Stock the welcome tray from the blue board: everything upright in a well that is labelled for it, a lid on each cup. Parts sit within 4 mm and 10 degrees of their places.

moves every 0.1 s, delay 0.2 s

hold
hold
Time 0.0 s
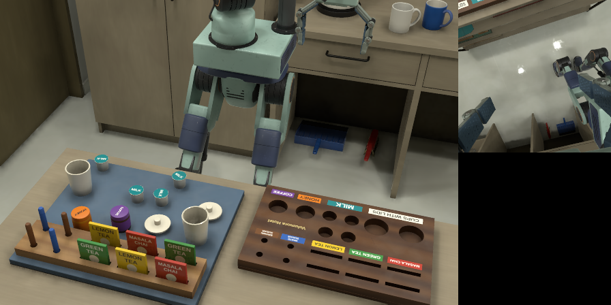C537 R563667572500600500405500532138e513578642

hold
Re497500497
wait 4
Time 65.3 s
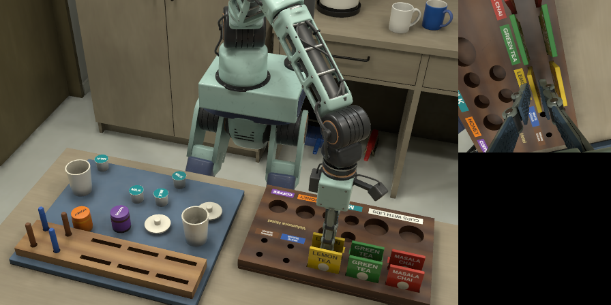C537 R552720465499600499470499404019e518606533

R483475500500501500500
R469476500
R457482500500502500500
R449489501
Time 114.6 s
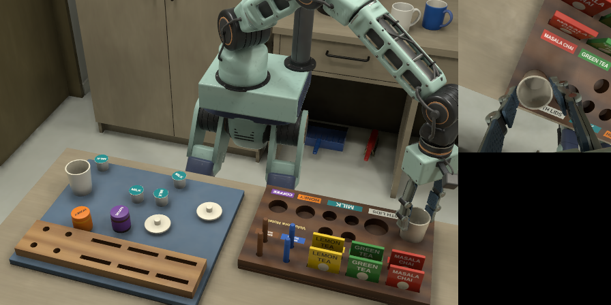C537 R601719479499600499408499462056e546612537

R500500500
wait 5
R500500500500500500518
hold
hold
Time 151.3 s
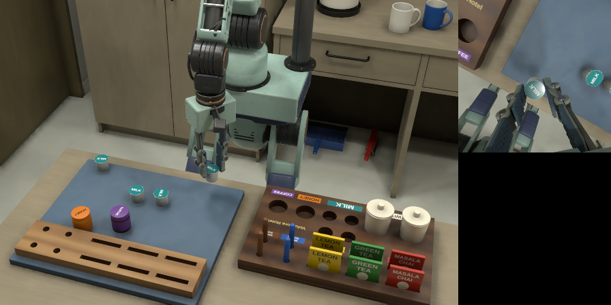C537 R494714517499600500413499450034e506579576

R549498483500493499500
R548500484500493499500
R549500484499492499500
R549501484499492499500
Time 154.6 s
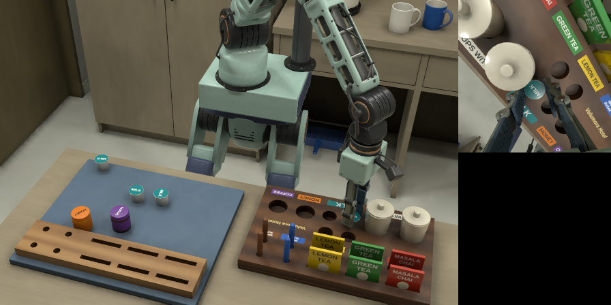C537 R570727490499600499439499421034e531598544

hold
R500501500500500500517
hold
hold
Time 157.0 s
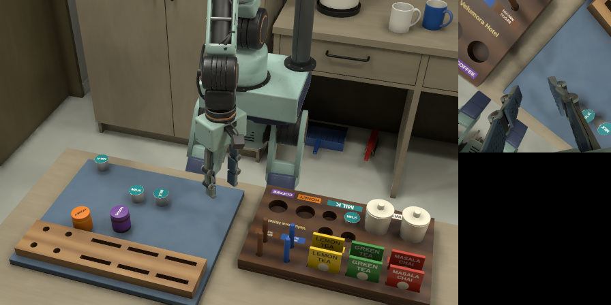C537 R491715504500600499423499436051e501583567

R446501508501505501500
R448502508500505501500
R449502508500504501500
R452503508500503501500
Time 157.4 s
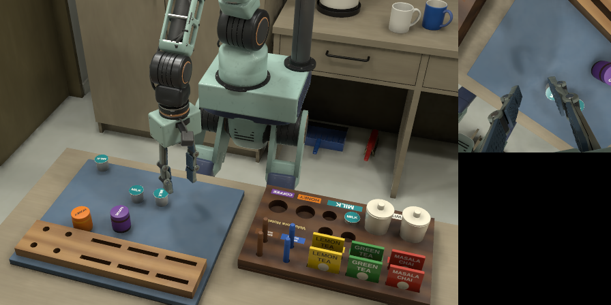C537 R470715508500600500419500441051e495584567

R460505507500503501500
R469506505500503500500
R481507502
R490507502
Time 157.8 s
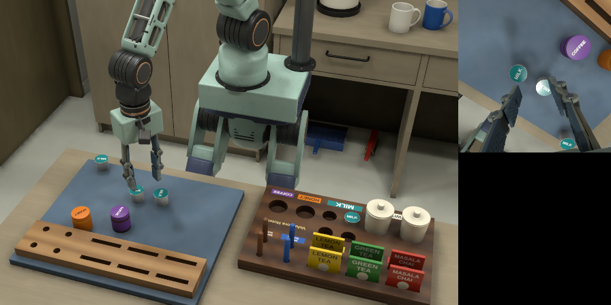C537 R451717512500600500417500445051e487586566

R496504501
R499501500
hold
hold
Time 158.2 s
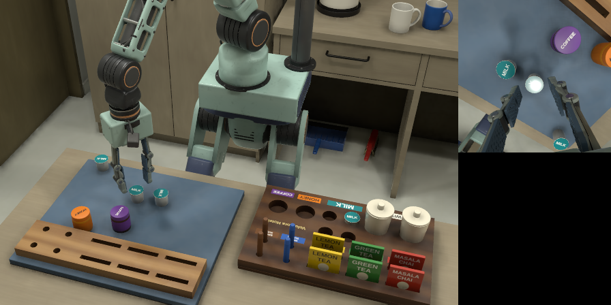C537 R446719512500600500416500446051e483588564

R501506500
R501513500
R500514500
R500511501
R500506501
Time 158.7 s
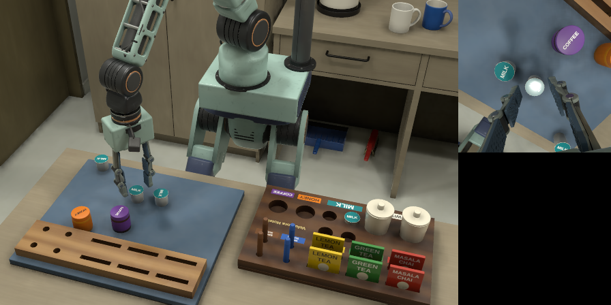C537 R447723512500600500416500446051e482590562

R500502500
hold
hold
R500500500500500500479
hold
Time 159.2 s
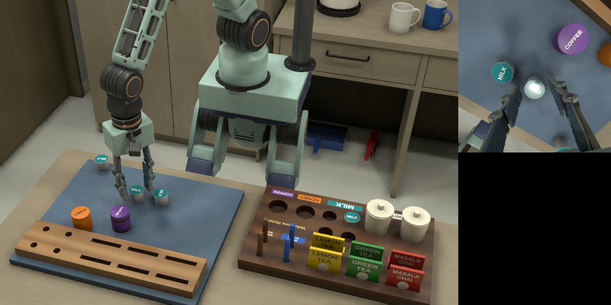C537 R447725512500600500416500446051e481590561

hold
hold
hold
hold
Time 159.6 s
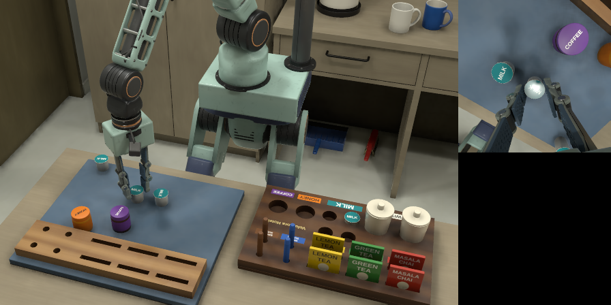C537 R447725512500600500416500446034e481590561

R501496500500500500495
R501488500500501500500
R506478498500503500500
R515470495500507500500
R527471492500510500500
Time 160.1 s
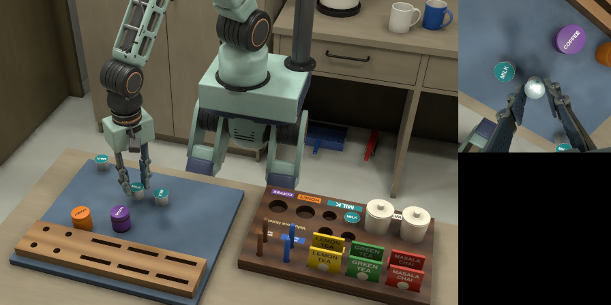C537 R447721512500600500415500447034e482589563

R539478490501511500500
R546488488501512500500
R550495485500512499500
R550499486500512499500
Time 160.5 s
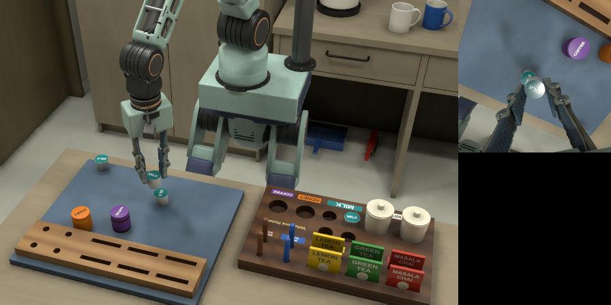C537 R461710508499600500408499460034e492584568

R549500486500512499500
R550500486500512499500
R550501486500512499500
R550501486500512500500
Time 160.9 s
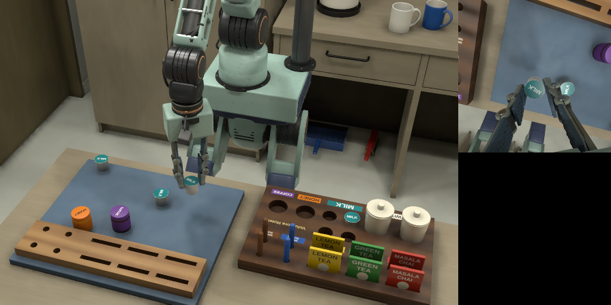C537 R483710502500600500403500478034e500583567

R550500486500512500500
R550500486500512499500
R549500486500512499500
R549501486500512499500
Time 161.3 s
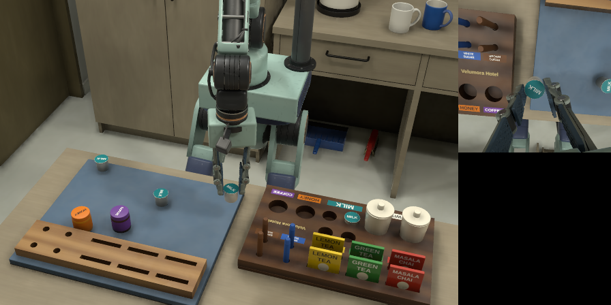C537 R507710494499600500400499498034e508584562

R551501486500512499500
R549502486500512499500
R549502486499512500500
R550504486499512500500
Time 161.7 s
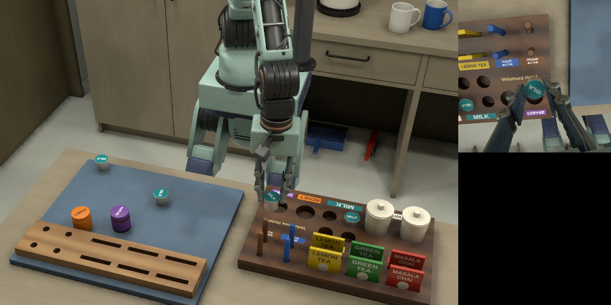C537 R529710488500600501401500517034e516587556

R549505486500512499500
R548507486500511499500
R545509488500511499500
R540511490499510499500
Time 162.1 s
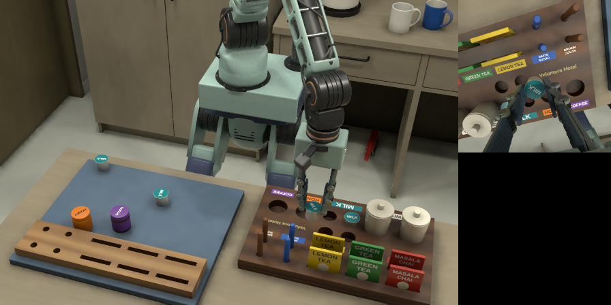C537 R548712482499600501405499533034e524591551

R530513491499508499500
R520513494499505500500
R510511497500502500500
R504507499500501499500
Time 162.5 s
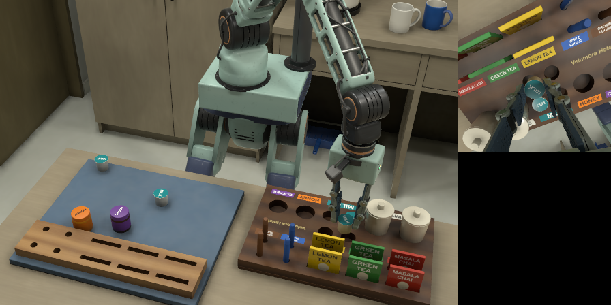C537 R565718477499600500411499546034e534599544

R501504500
hold
hold
hold
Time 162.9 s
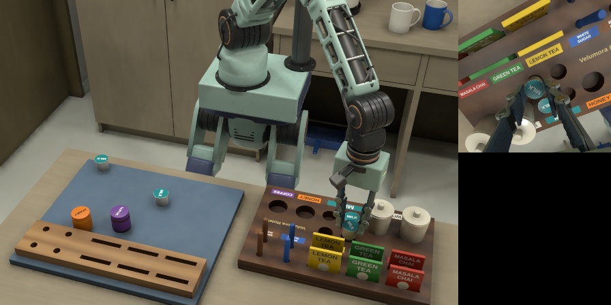C537 R566720477500600500411500546034e535600543

hold
R500501500499500501500
R499502501498500501500
R500504501499500501500
R500505500
R500506500
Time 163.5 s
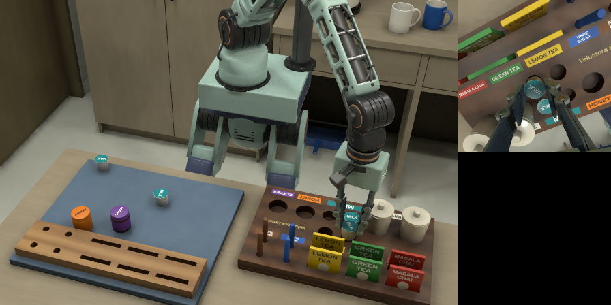C537 R565721477499600499411500546034e535600543

R500505500
R499505500
R499506500
R500506500
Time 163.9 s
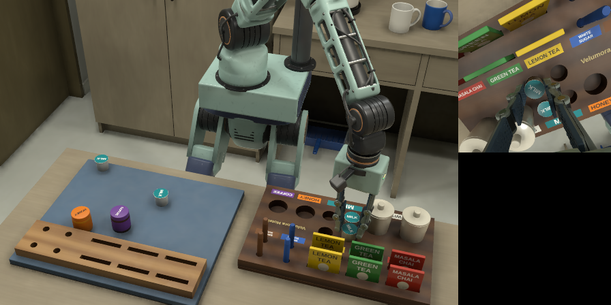C537 R566723477499600499411499546034e536601543

R500506500
R500506500
R500504500
hold
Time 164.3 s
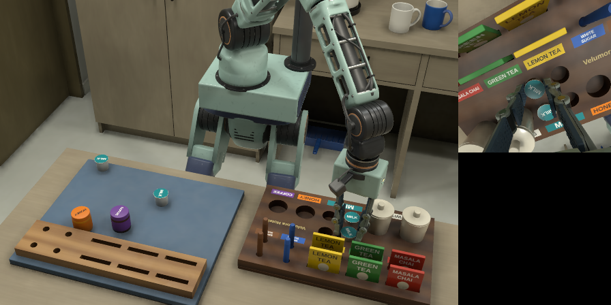C537 R565726477499600499411499546034e537602541

hold
R500501500500500500517
hold
hold
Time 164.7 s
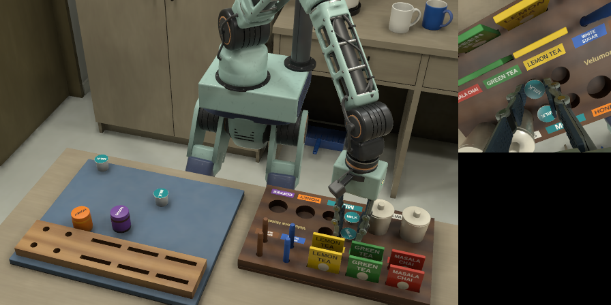C537 R565727477499600499411499546034e537602541

hold
R499495500
R499487500
R490480503500502500500
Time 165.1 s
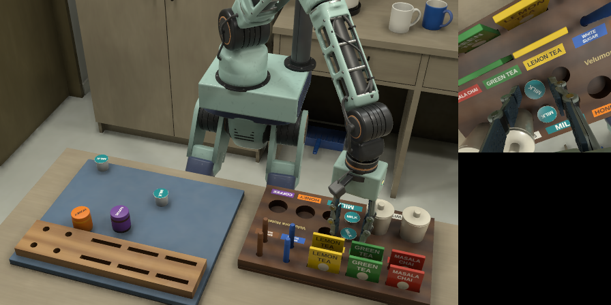C537 R565726477499600499411499546051e537602541

R476478507500505500500
R463480511500508500500
R455485513500509500500
R452490514501509500500
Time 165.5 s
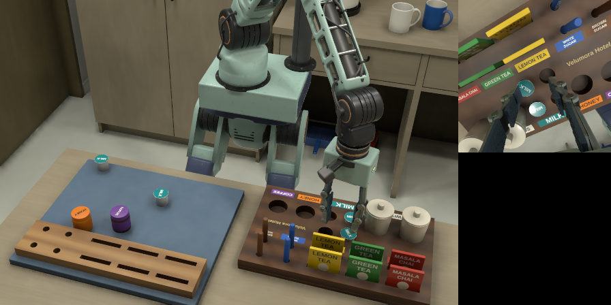C537 R558718479499600499414500551051e533598546

R449493515501510500500
R449496515501510500500
R449497515500509500500
R450498514500509501500
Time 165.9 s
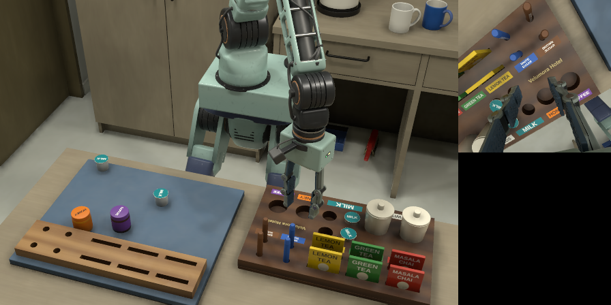C537 R537714486500600499422500563051e524590554

R450499514501510501500
R450500514501510500500
R448500515501510500500
R448501516501509501500
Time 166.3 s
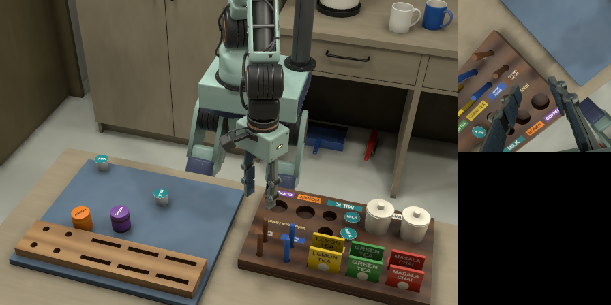C537 R515713493500600499433500574051e516586559

R449501515500509501500
R450502514500509500500
R450503515500510500500
R451504514500510500500
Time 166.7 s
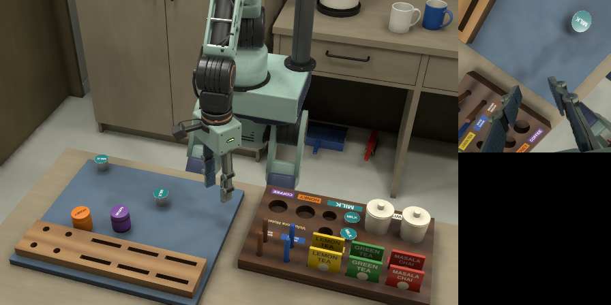C537 R492713500500600499444500583051e509584563

R453504513501509501500
R457506512501508501500
R466508510500506500500
R476509507500504500500
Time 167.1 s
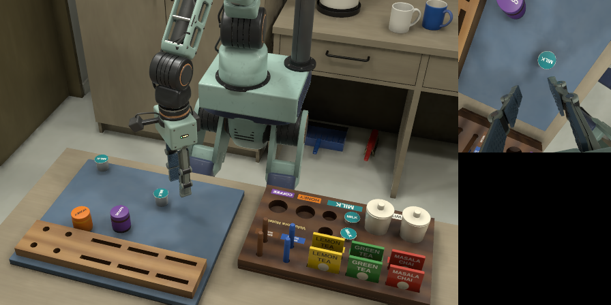C537 R469716507500600500457500590051e501585562

R487509504500502501500
R494506501
R498503501
hold
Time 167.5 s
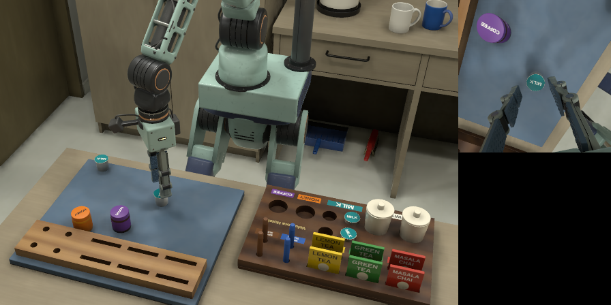C537 R462719509500600500461500592051e498586560

hold
hold
R500506500
R499512500
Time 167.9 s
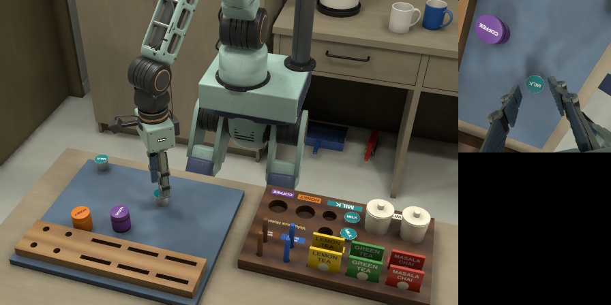C537 R461719509500600500461500592051e497587560

R499513500
R500510500
R500506500
hold
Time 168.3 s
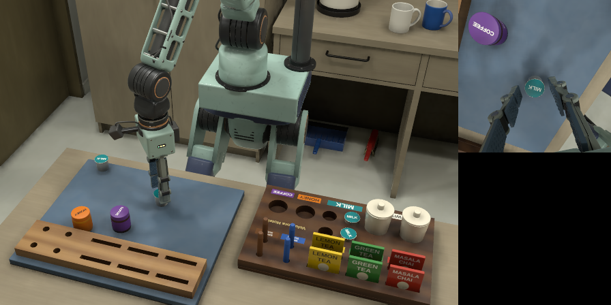C537 R461724510500600500461500592051e496588557

hold
hold
R500500500500500500479
hold
hold
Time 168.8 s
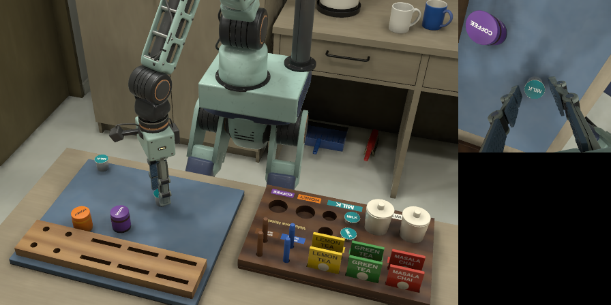C537 R461725509500600500461500592051e496589556

hold
hold
hold
R501495500500500500496
R503488499
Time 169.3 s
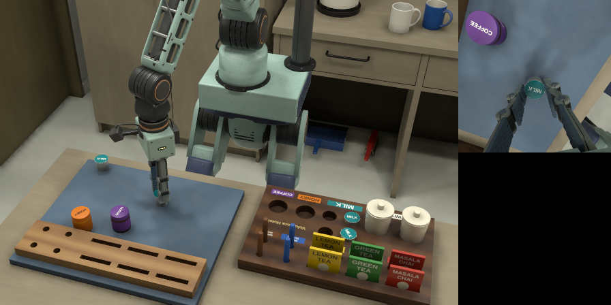C537 R461725509500600500461500592034e496589556

R512482497
R526479492
R538481489
R546486487
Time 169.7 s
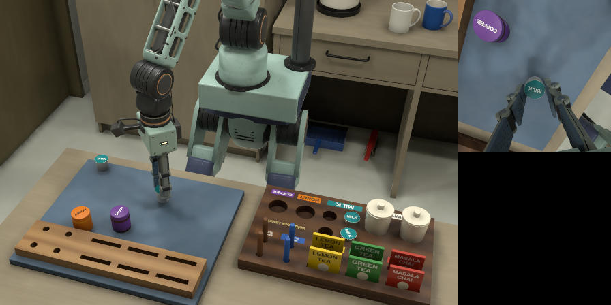C537 R463720509500600500461500592033e498587559

R549492486
R550495485
R550496485
R551497485
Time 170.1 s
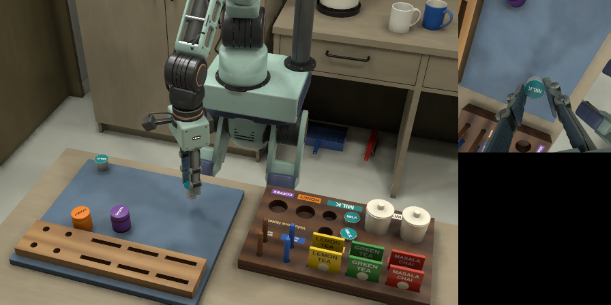C537 R485714502499600500461500592033e508584563

R551499485
R550500486
R550500485500501499500
R551501485
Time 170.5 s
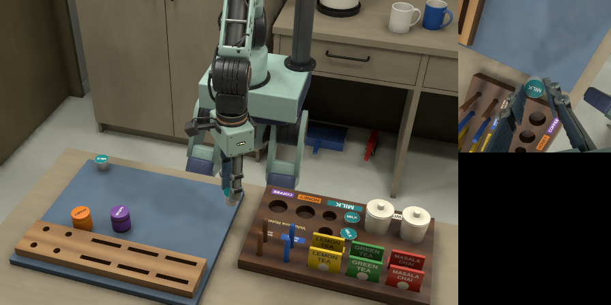C537 R505713496499600500461500592034e514584562

R549503485
R550503486
R549504486
R546506486
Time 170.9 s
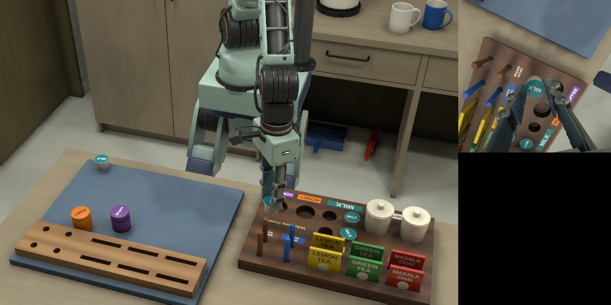C537 R529713488499600500462500593034e524589556

R541508488500500499500
R533510490
R522510493
R512510496
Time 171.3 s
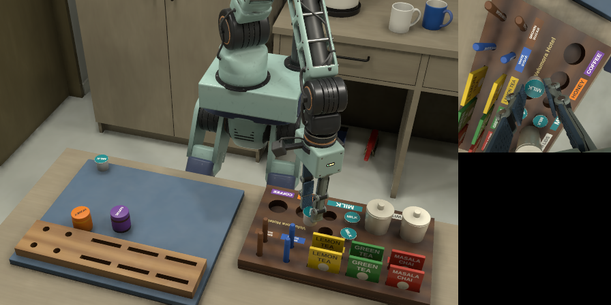C537 R547716483499600500462499593034e530593551

R505507499
R502503500
hold
hold
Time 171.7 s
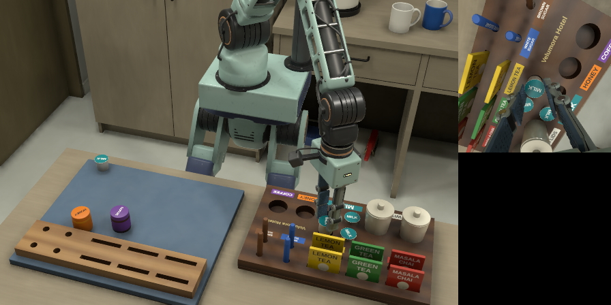C537 R553720481500600500462500592034e534596548

hold
R499501500
R499503500
R499505500499500501500
R499505500
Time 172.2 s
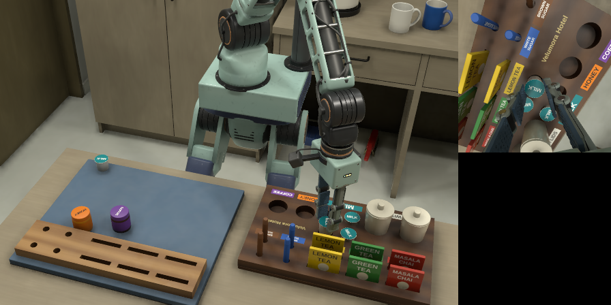C537 R553720481500600500462500592034e534596548

R500505500500500500500
R500506500
R500506500
R500505500
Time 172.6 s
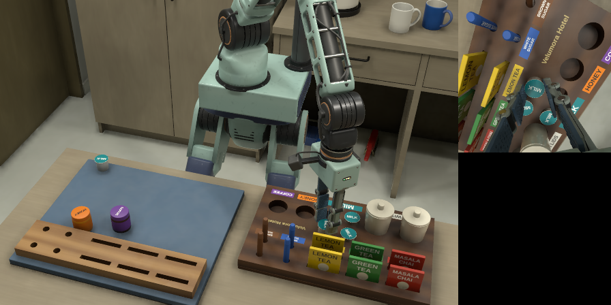C537 R553723481499600499462500592034e534597547

R500505500
R500506500
R500506500
R500504500
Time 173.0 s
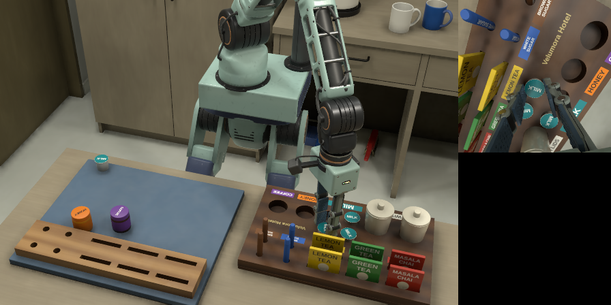C537 R553725481499600499462500592034e535598546

R500500500
hold
hold
hold
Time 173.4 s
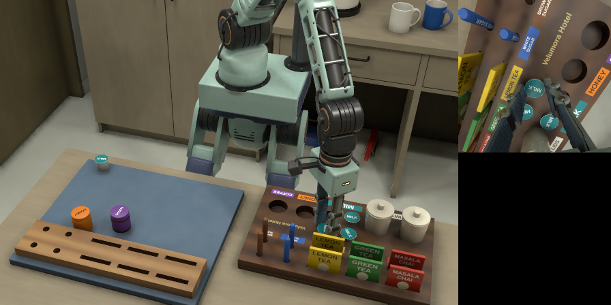C537 R553726481499600499462500592034e535598545

hold
hold
R500500500500500500517
hold
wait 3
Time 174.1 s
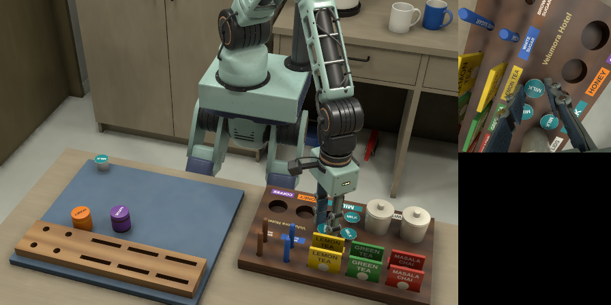C537 R553726481499600499462500592041e535598545

hold
R499496500
R498488501
R491482504
R477480510
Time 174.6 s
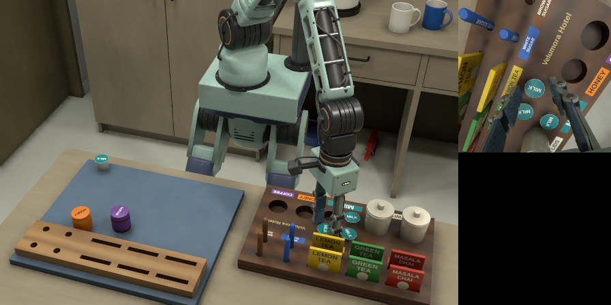C537 R553725481499600499462500592051e535598546

R464481516
R456485519
R453490521
R453494521
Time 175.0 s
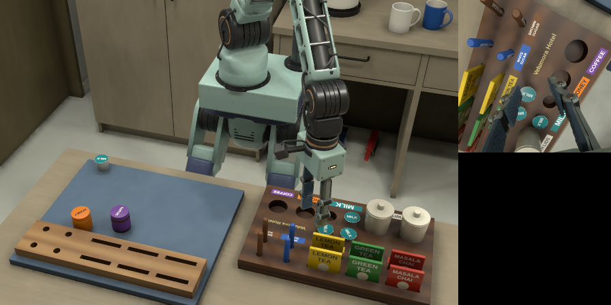C537 R544717485500600499462501592051e529591553

R451495522
R452496522
R451497521
R452498521
